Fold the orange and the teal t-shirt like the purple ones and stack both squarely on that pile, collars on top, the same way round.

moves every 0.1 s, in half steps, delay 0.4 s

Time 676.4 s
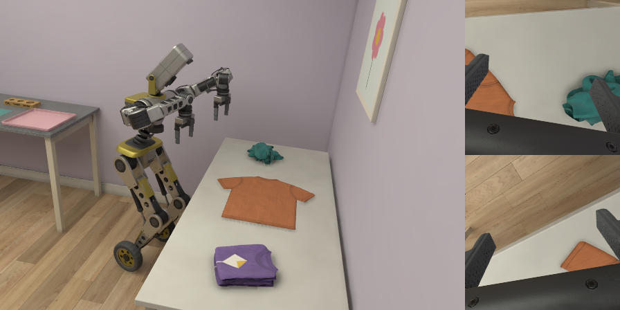C525 R455684697500600500547500588110e411640641 L500669750500600500547500588110e501625821

hold
B500500497
B500500490
B500500481
B500500471
B500500461
R498500499 L499500497 B500500452
B500500444
B500500438
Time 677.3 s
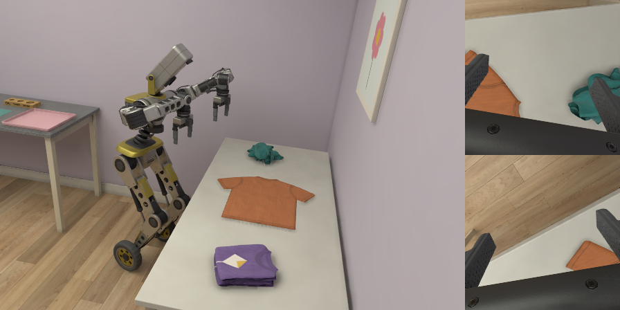C525 R452684695500600500550500586110e408640640 L500669746500600500550500586110e503625818

B500500432
B500500427
R498500499 B500500424
B500500422
B500500420
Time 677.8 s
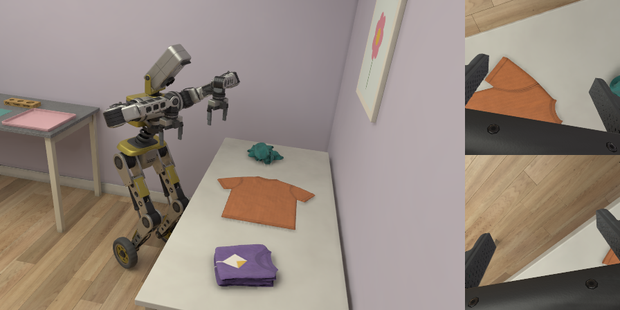C525 R437684686501600500567500574110e384640641 L494669726500600500567500574110e512625798

B500500420
B500500421
B500500424
B500500428
B500500433
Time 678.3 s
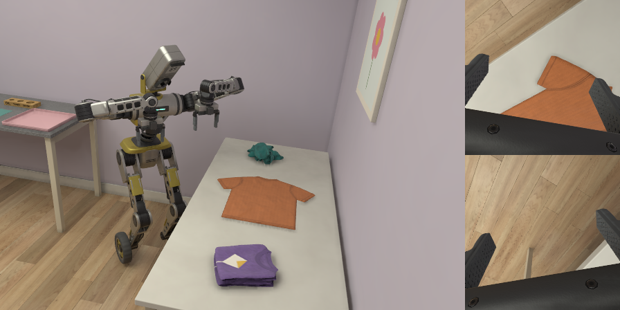C525 R413684678501600500586500551110e350640651 L479669700500600501586500551110e517625764

B500500439
B500500446
B500500454
R503500499 B500500462
B500500471
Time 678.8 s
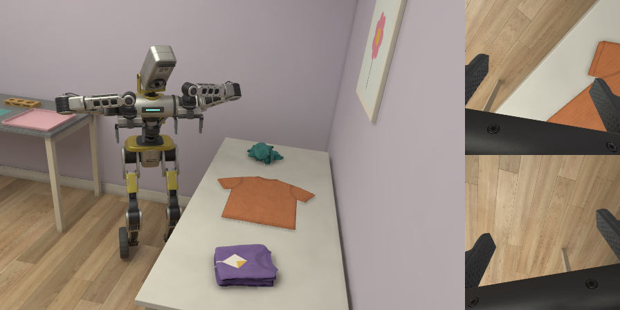C525 R389684678501600500597499526110e320640669 L459669681500600500597499526110e513625731

L502500501 B500500481
B500500491
B504500498
B515500501
B528500501
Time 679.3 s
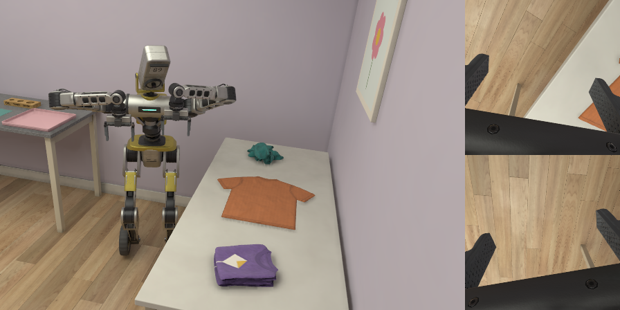C525 R377684680501600500599500511110e306640684 L446669673501600500599499511110e506625713

B541500500
B551500500
B557500500
B561500500
B562500500
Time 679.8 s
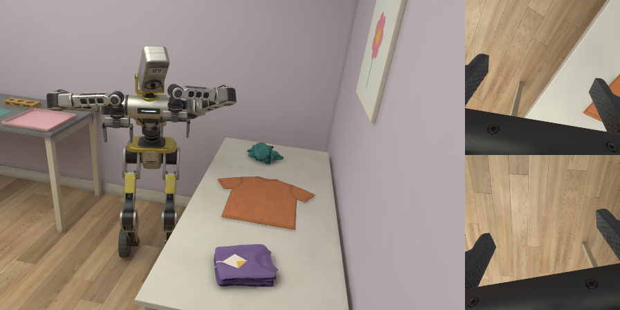C525 R377684672500600500599500511110e306640679 L447668665500600500599500510110e506625705

B559500500
B553500500
B545500500
B535500500
B523500500
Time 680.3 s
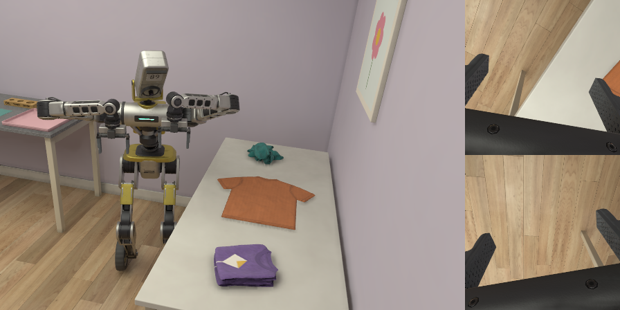C525 R381684640500600500599500511110e309640648 L450669632500600500599500510110e509625675

B510500500
B502500504
B500500510
B503500519
B506500527
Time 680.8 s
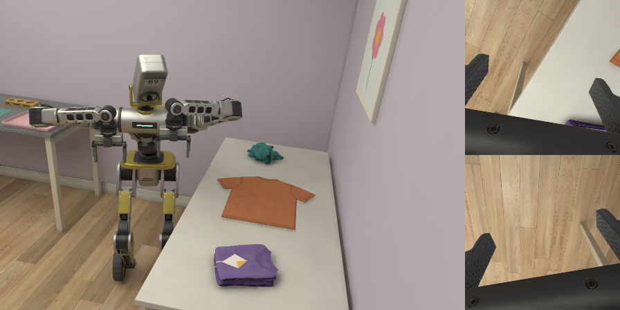C525 R383684620500600500599500511110e312640625 L452669612500600501599500510110e512625652

R503500499 L503500499 B509500534
B510500541
L502500501 B511501549
B513501555
B514501560
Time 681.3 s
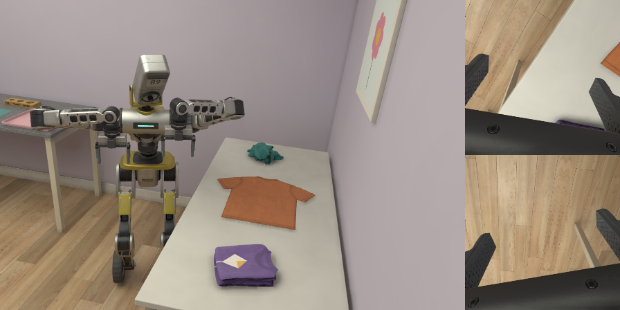C525 R389684617500600500599500517110e316640619 L458669614500600500599500517110e515625656

B515501566
B516501571
R502500501 L502500501 B517501574
B517501577
B518501580
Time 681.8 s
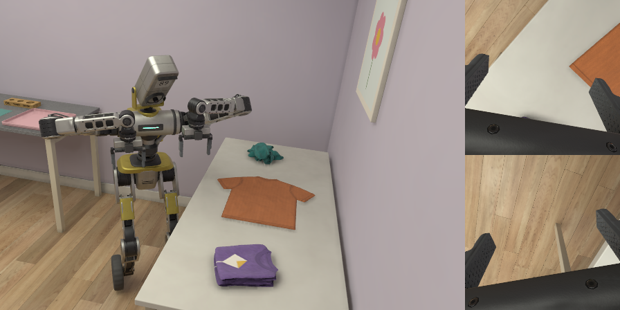C525 R408684609500600500593500537110e335640597 L477669620500600500593500537110e523625671

B518501582
B518502582
B518502582
B519501581
B518501580
